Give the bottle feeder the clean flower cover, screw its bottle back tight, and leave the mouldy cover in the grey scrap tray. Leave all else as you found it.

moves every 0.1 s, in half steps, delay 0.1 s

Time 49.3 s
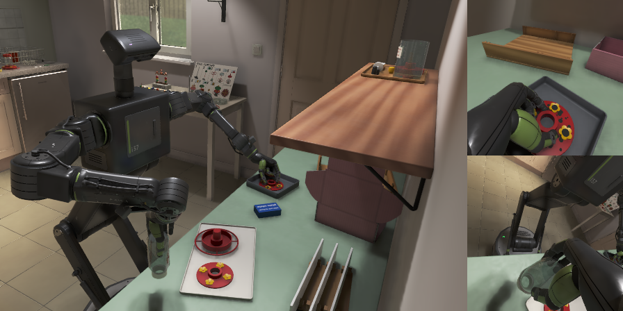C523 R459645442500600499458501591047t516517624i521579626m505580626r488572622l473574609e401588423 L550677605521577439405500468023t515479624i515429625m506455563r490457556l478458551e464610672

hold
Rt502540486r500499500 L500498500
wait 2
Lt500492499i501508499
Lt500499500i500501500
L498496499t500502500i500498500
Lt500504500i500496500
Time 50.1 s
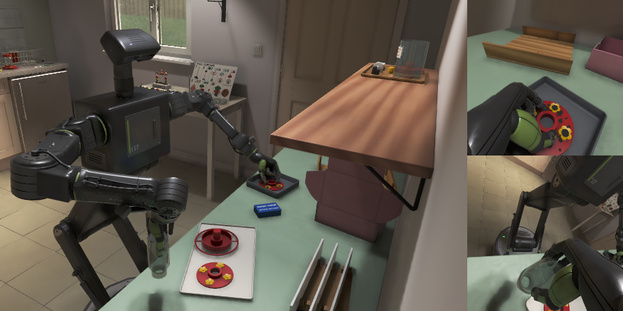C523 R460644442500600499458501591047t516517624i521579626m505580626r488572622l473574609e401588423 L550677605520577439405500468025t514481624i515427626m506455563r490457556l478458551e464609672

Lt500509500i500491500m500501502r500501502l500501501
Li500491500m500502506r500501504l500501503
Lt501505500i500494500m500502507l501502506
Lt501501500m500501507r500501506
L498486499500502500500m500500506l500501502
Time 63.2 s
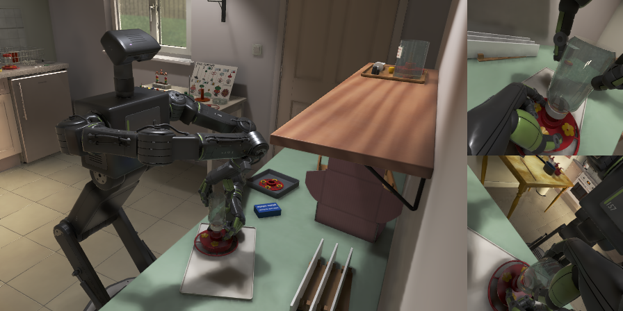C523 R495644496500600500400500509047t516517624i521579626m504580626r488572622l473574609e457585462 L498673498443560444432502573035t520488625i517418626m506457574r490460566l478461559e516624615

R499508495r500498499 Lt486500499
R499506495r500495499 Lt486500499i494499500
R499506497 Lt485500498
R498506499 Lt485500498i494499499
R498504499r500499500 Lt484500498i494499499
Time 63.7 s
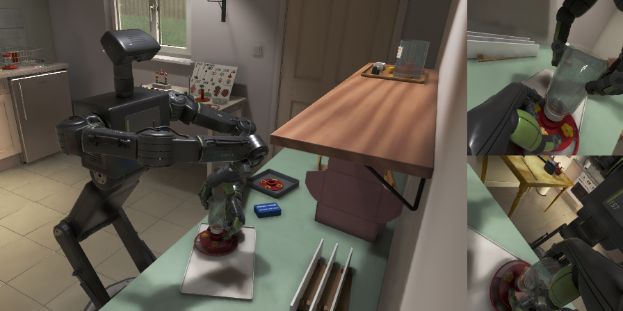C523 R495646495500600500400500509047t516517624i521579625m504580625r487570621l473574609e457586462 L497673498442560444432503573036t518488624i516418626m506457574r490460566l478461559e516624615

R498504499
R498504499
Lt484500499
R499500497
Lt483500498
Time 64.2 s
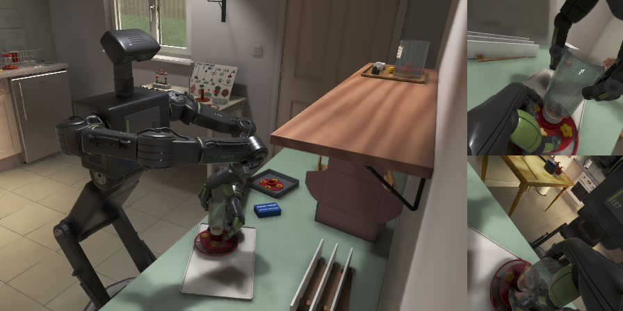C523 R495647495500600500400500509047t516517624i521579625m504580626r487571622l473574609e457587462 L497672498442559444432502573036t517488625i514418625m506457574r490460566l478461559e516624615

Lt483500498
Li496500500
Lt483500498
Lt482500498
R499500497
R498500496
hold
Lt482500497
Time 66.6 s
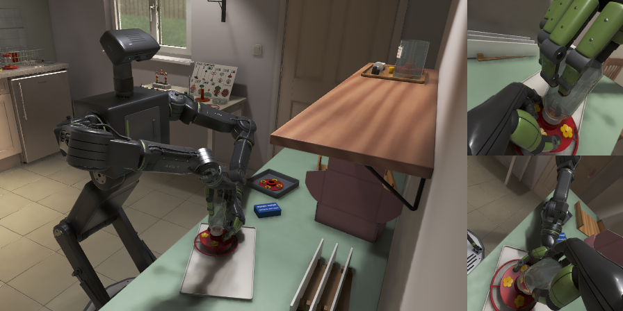C523 R494648496500600500554501584047t514517624i521578625m504579625r487571622l473574609e427572435 L497672498442560444432501573036t516488625i515419626m506457574r490460566l478461559e516623615

R498502503501532498500
R498502503500522500500
R498502503500520500500 Lt483500497
R498502503500520500500 Lt484500497
R498502503500520500500e511446539
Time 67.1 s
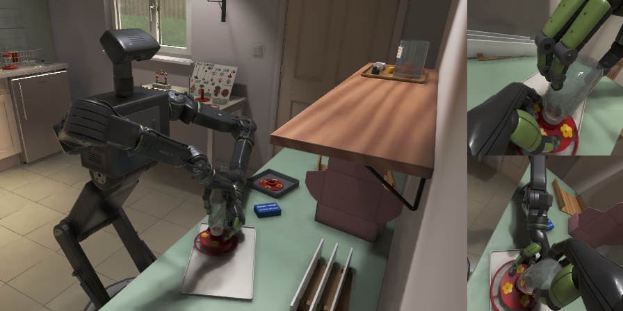C523 R494648497500600499573500569047t513517624i521578625m504580625r487571622l473574609e427560441 L497672498442560445432501573036t516489624i515418625m506457574r490460566l478461559e516623615

R500502504502520501500
R498502503502522501500 Li497499501
R500502500500522500500t506542486i499477495e519442561 Lt484499499
R499502502500520500500e516456552
R496502502500518500500e507482523 Lt485499499
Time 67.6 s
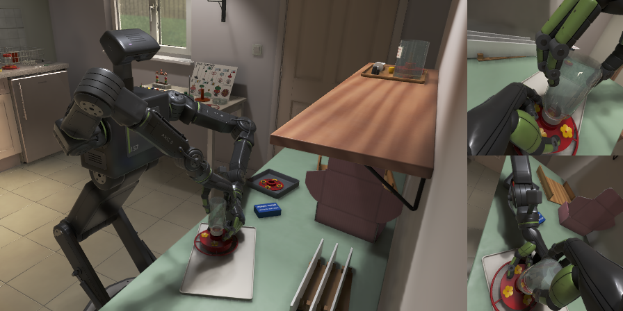C523 R494648497500600500584500554047t514517624i521578625m504579625r487571622l473574609e430547453 L497672498442560444431502573036t516489624i515419626m506457574r490460566l478461559e516623615

R498502503502520501500e500506493 L498532503
R499502502502520501500
R499502502500520500500 Lt485499499
R499502502501520498500 Li497498499
R499502502501520498500
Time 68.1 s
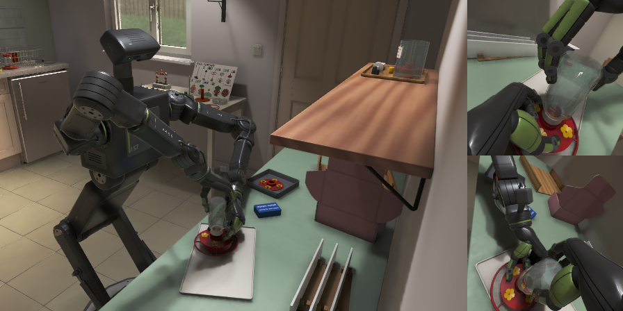C523 R494648497500600499592501539047t513517624i521578625m504580625r487571622l473574609e429550449 L497672498442560444432502573036t516489624i515419626m506457574r490460566l478461559e516623615

R501500503500520500500
R501500503500520500500
R501500503500520500500 Li496498500
R499500502501520498500 Lt485499499
R501500503501540498500t506541486m501483496e515514502 Lt486499499
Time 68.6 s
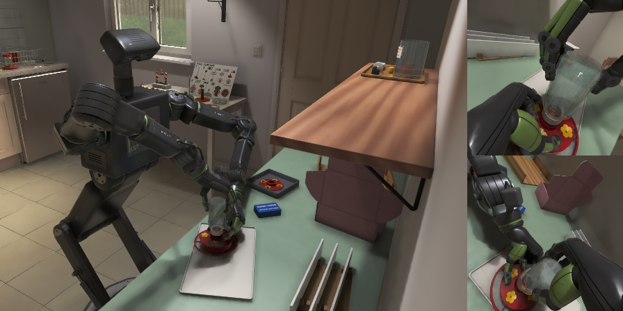C523 R495648497500600499598500520047t514517624i521578625m504580625r487571622l473574609e429556445 L497672498442560445432501573036t516489625i515419625m506457574r490460566l478461559e516622615

R503500502502574501500
R505500503502596501500e558506542
R505500503501602498500 Lt486498498
R506500501499604497500e570538542
R504500500500604500500e569558537 Li496497499
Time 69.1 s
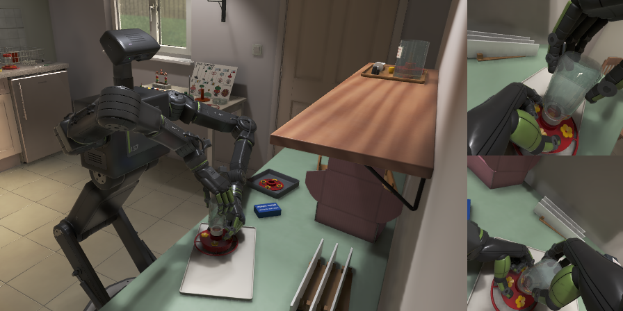C523 R496648497500600500582500442047t515517624i521578625m504579626r487571622l473574609e443561454 L497672498442560445432501573036t516488624i515418625m506457574r490460566l478461559e516623615

R505500499500604500500 Lt487499498
R504498498500604500500
R504498498500592500500 Lt487499499
R503496499500574500500e527508540 Li496498500
R503496499500548500500e515494533
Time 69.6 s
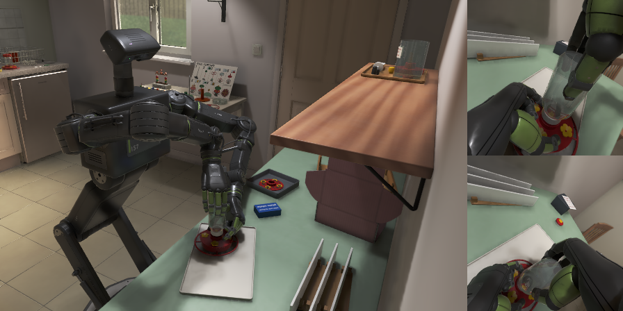C523 R496648497500600500516500401047t515517624i521579625m504580626r487571622l473574609e454569463 L497672498442560445432502573036t517488624i515418625m506457574r490460566l478461559e516623615

hold
hold
Rt505540488m501484496r501499500 Li496498500
R501496498501498498500t502520496i499489498m501492498
R499498497501492498500t500499500i500501500m500500501r500501500
R497498498500478500500t500498500i500502500m500502500r500502500l500503500 Li496498500
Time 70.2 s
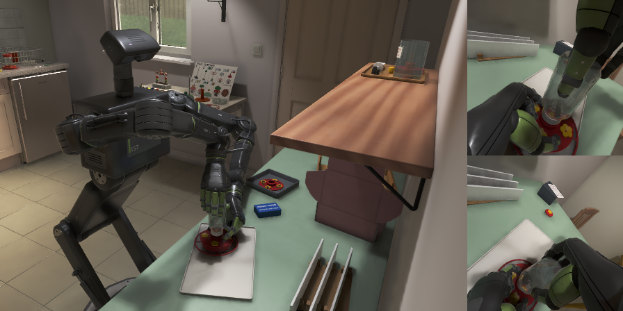C523 R496648497500600500503500400048t516517624i521580625m504580626r487571622l473574609e455568466 L497672498442560445432502573036t517488624i515418625m506457574r490460566l478461559e516623615

R497498498500464500500t499496500i500504500m500504500r500505500l500505500 Lt487499499
R498500499500436500500t499487499i500511500m500511499r500514500l500514500
R498500499500410500500t499487499i500512499m500511499r500514500l500514499e461478456 Li496499500
R497500498500400500500t500492500i500505500m500504500r500512500l500510499
R497500498501398498500t500499501i500499500m500499500e441486436 Li497499500
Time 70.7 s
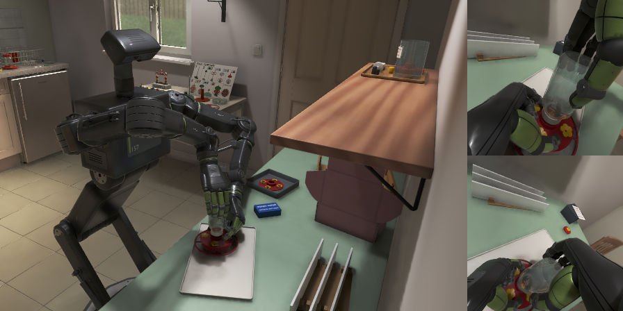C523 R496648497500600500556500417073t515503624i521592625m504591625r487585622l472589609e447564457 L497672498442560444432502573036t517488624i515418625m506457574r490460566l478461559e516623615

R497500501501396498500 Lt488499499
R497498501500396500500t500502500i500498500e430500434
R497500498500398500500
R498500496500402500500e438498456
R498500496500420500500 Li496499500
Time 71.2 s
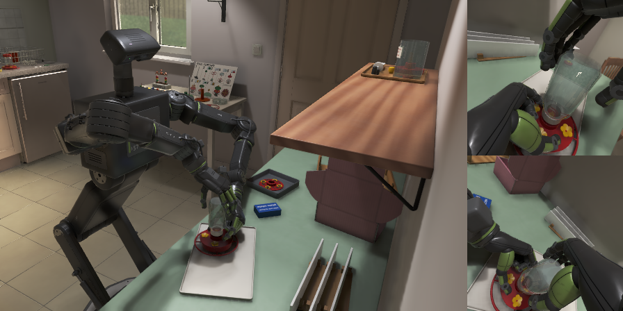C523 R495648497500600499600500497069t515505624i521589625m504589625r487589622l472591609e430564441 L497672498442560444432502573036t517488624i515418626m506457574r490460566l478461559e516623615

R499498497502440501500
R499500497502450501500e489470510 Lt488498500
R499500497500452500500
R500498496500456500500
R502498497500460500500e495520485
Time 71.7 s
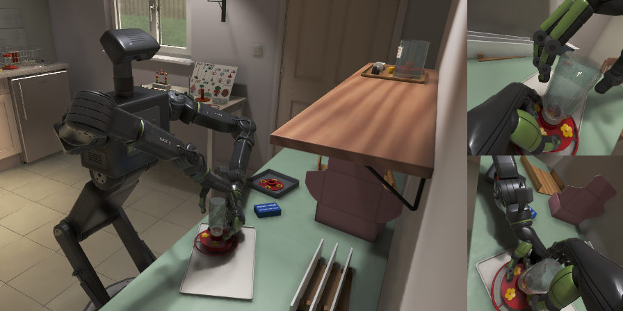C523 R494648497499600500589501546069t515505624i521589625m504589625r487589622l472591609e427558442 L497672498442560444432502573036t517488625i515418626m506457574r490460566l478461559e516623615

R502500497501464498500 Lt493498499i498501499
R498502496500464500500e485584451 Lt497492499i500508499m500500498r500500498l501500499
R498500496500462500500e488588458 Lt498485498i501515498m500500497r500500497l501500497
R498500496500456500500e495588469 Lt497487499i500513499m500500497
R498498496500438500500e505604477 Lt495492499i498509499m500500497r500500497l501500497
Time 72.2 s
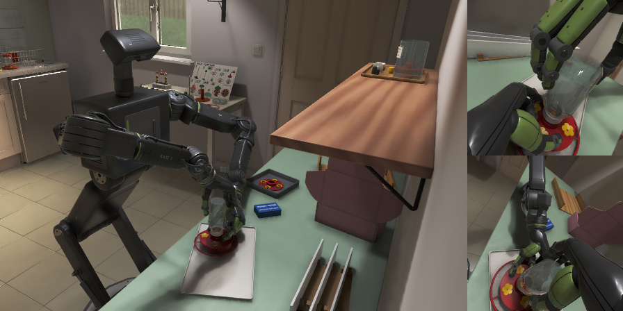C523 R495648497500600500568500573069t515505624i521589625m504589625r487589622l472591609e425572434 L498673498442560445432502573033t520486625i518419625m506457573r490460565l479461558e516623615

R498500496500420500500 Lt495501500i497503500m500500497r500500497l500500498
R499500495500408500500 Lt495503500i497501500m500500497r500500497l500500498
R498498499500398500500 Lt495504500i497499500m500500497r500499498l500499498
R498498499500394500500e570524547 Lt494504500m500500499l500499500
R498500499500394500500 Lt494505500i496498500m500500501r499499501
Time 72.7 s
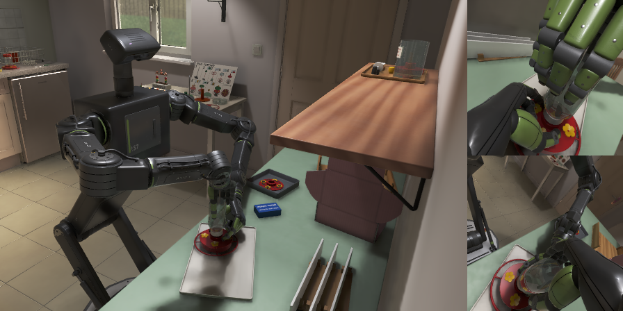C523 R494648496499600500491500600069t515505624i521589625m504589625r487589622l472591609e437593438 L498673498443560444432503573026t521481624i519423625m506457568r491460560l479460554e516624615

R499500497498396499500e576504564 Li496497500m500500502l500500502
R499498497498396499500e571486569 Lt494506501m500500503r500500502l500501502e500504493
R500500496498396499500 Lr500500502
R502500497497398498500e556486569 Lm500500502r500500502l500501502
R502498497497412498500
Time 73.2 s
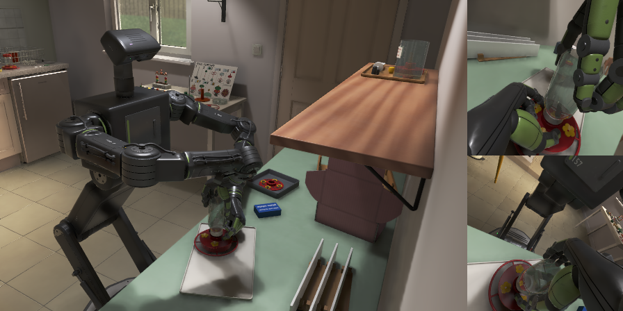C523 R495648496500600502414499550069t515505624i521589625m504589625r487589622l472591609e454592456 L498673498443560444432503573026t521480624i519422625m506457571r490459563l478461557e516624615

R499498497496432500500e526476542 Lm500500501r500500501
R498498496497460501500e517472529 Lm500500501
R499498497498484499500 Lr500500501
Lm500500501
R499498497500500500500
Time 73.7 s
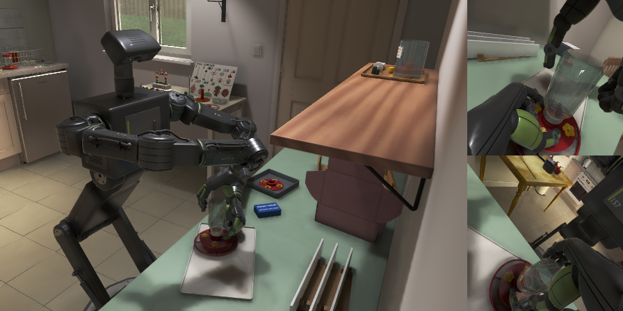C523 R495648496500600500400500509069t515505624i521589625m504589625r487589622l472591609e457588462 L498673498443560444432503573026t521480624i519422625m506457572r490460564l478461558e516624615

Lt494507500l501500501
hold
Rt500504500i500497500m500496500r500497500l500497501 Li497497500
Rt500513500i500488500m500488500r500489500l500488501
Rm500488500
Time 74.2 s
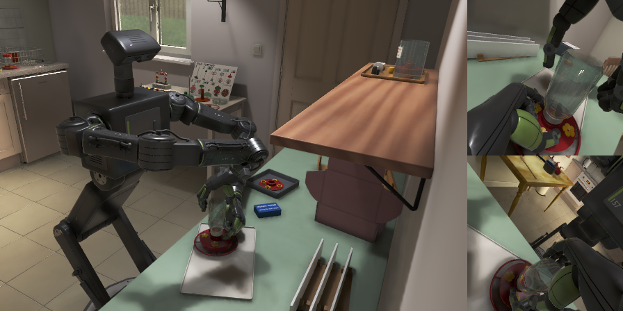C523 R495648496500600500400500510065t515507624i521587625m504587626r487588622l472589609e458588462 L498673498443560444432503573026t521481624i519422625m506457573r490460565l479461559e516624615

Rt500512500i500488500m500488500r500488499l500491499
Rt500502500i500499500m500500499r500495499
Rt501519497i500491499m500496499
Rt503535491i500484497m500492497
Rt504542487i500479495m501489497
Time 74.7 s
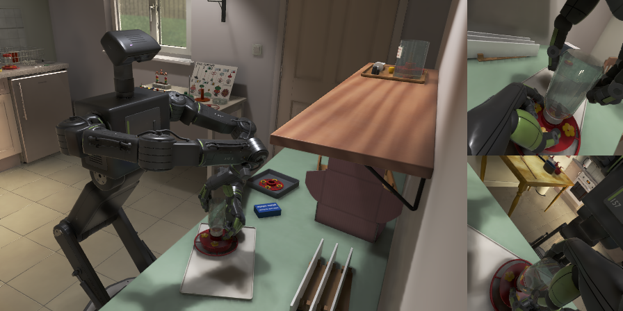C523 R495648496500600500400500510048t515515624i521579626m504579625r487575621l472577609e458588462 L498673498443560444432503573026t521481624i519422625m506457573r490459565l479461559e516624615

Rt504540487i499478495
Rt504542486i499475494m501485497r500496500l500496500
hold
hold
hold
R497500498500524500500 L495526504
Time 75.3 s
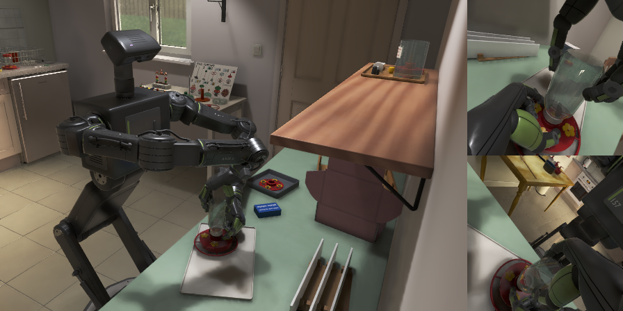C523 R495648496500600500400500510047t515516624i521579625m504579626r487571621l472573609e458588462 L498673498443560444432503573026t521481624i519422625m506457573r490459565l479461559e516624615

R499500497500550500500
R499500497500574500500e474508461 L495528504
R498502496501592498500 L495530504
R498502496501600498500e444498434
R498502499500602500500t506541486m500484496
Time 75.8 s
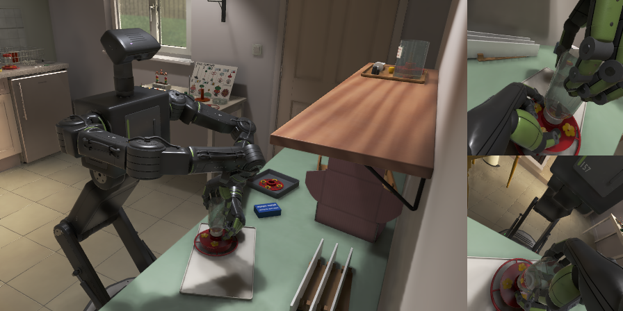C523 R495649495500600500430500571047t514517624i522579625m504579626r487571621l472573609e449590450 L498673498443560444432503573026t522481623i519422625m506457573r490459565l479461559e516624615

R498500499500604500500e430490434
R499500497501604498500
R499502497501604498500e424474444
R498500499501602498500
R498500499501596498500
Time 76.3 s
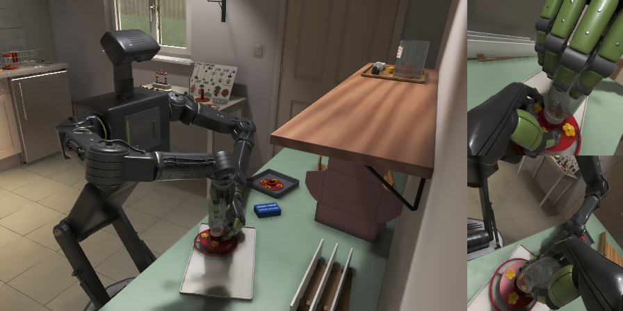C523 R495649496499600500509500600047t516517624i521579625m503579626r487571621l472573609e435586437 L498673498443560444432503573026t522481623i519422625m506457573r490459565l479461559e516624615

R500500500500590500500e460434492
R500500500500574500500
R500500500501554498500
R503500499501542498500
R503500499500538500500e513424541
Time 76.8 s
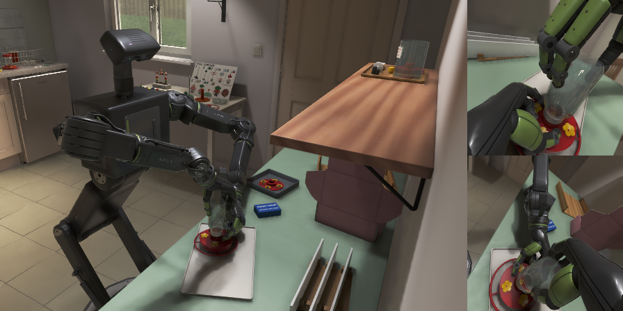C523 R495649496500600500571500570047t517517624i521579625m503579626r487571621l472573609e425567436 L498673498443560444432503573026t522481623i519422625m506457573r490459565l479461559e516624615

R502502501500536500500t502541486i499474494m501485496e526398572
R502502501500536500500e534386602
R501500498502530501500
R501500498502522501500e508476529
R501502498500518500500
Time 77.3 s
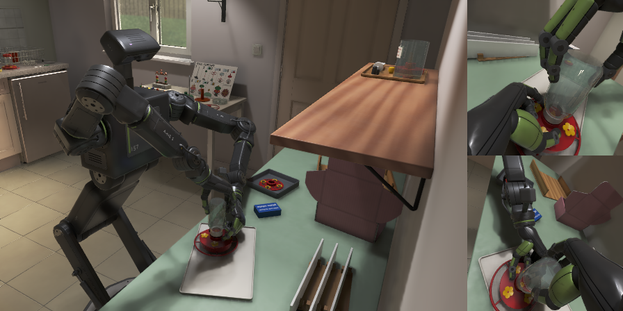C523 R495649496500600500588500548047t515517624i522579625m504579626r487571621l472573609e430547453 L498673498443560444432503573026t522480623i519422625m506457573r490459565l479461559e516624615

R502500497500518500500e491530464
R502500497500518500500
R503500499501518498500
R501500498501520498500
R502500497500520500500
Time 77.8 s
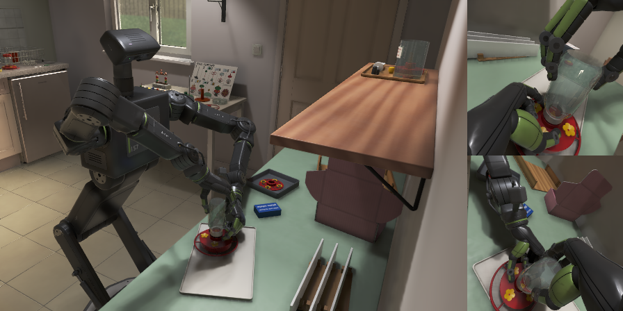C523 R495649496500600500594500533047t515517624i522579625m504579626r487571621l472573609e428554445 L498673498443560444432503573026t522481623i519422625m506457573r490459565l479461559e516624615

R502500497500518500500
R502500497500518500500
R502500497501518498500
R501500498501534498500e512512500
R504500498500566500500
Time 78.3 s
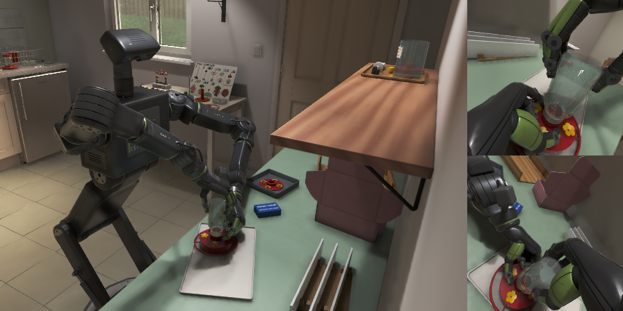C523 R495649496500600500599500513047t515517624i522579625m504579626r487571621l472573609e429557444 L498673498443560444432503573026t522481623i519422625m506457573r490459565l479461559e516624615

R503500499500592500500e554510535
R503500499500602500500
R504500498498604499500e570520554
R502500497498604499500e566540545
R502500497500604500500
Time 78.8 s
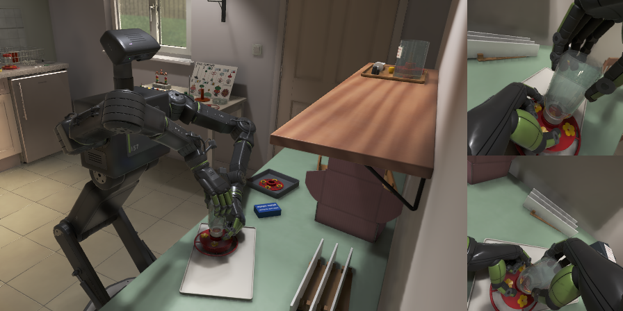C523 R495649496500600500572500430047t515517624i522579625m504579626r487571621l472573609e445563455 L498673498443560444432503573026t522480623i519422625m506457573r490459565l479461559e516624615

R502500497500604500500
R502500497500596500500
R499500497500578500500e533516539
R499500497500552500500
R499500497499524502500
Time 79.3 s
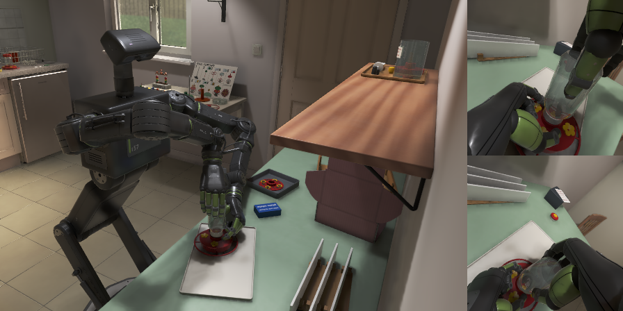C523 R496649496500600500504500400047t514517624i522579625m504579626r487571621l472573609e455569466 L498673498443560444432503573026t522480623i519422625m506457573r490459565l479461559e516624615

hold
R498500496500502500500
hold
hold
R499500497500496500500t503524495i499485498m501491498 L495530504
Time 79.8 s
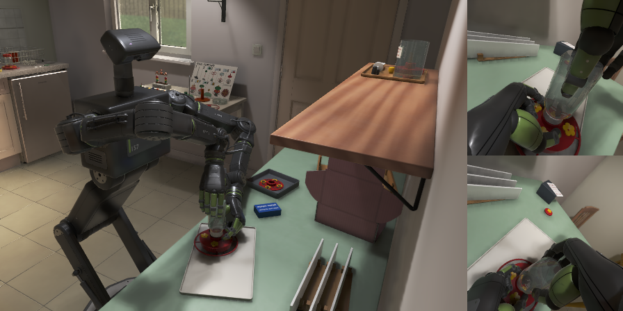C523 R495649496500600500501500400047t514517624i522579625m504579626r487571621l472573609e455569466 L498673498443560444432503573026t522480623i519422625m506457573r490459565l479461559e516624615

R500500496500490500500t500502500i500499500m500499500 L495532504
R500500496500478500500t500498500i500502500m500502500r500502500l500502500
R499500497500464500500t499497500i500504500m500504500r500504500l500505500 L495534504
R500500500500436500500t500490499i500509500m500509500r500513500l500513500
R500500500500410500500t500486499i500512500m500513500r500515500l501514500e460478457
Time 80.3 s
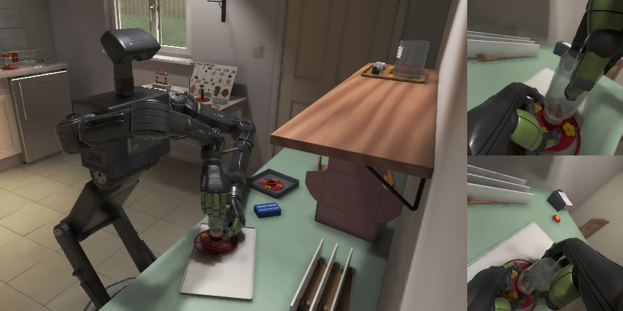C523 R496649496500600500530500405057t515511624i522584626m504583626r487576621l472579609e452567462 L498674498443559444432503573026t522481623i520422625m506457573r490459565l479461559e516624615

R497498501500398500500t500491500i500506500m500506500r500513500
R496498500500398500500t500498500i500501499l501503500e441486436
R496498500501398498500i499498500l500502499
R497500498501396498500t500503500e428500433
R497500498500396500500
